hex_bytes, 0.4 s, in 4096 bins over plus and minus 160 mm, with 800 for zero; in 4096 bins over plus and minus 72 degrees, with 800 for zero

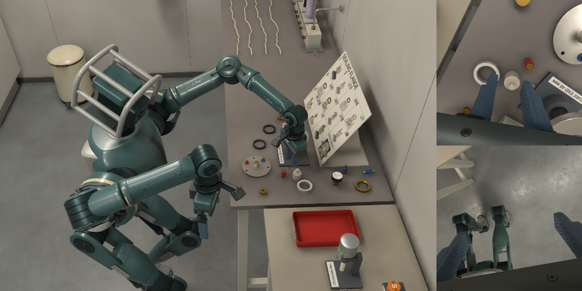R -51 980 762, 0 100 0, -23 0 -97, 110. L 229 1210 1188, 0 100 -1, -38 1 92, 30. Base. Camera 1337, -2 69 73, 100 3 0

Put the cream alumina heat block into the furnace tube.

80080080080080080000062A8AC9938067FD557BA2800800800
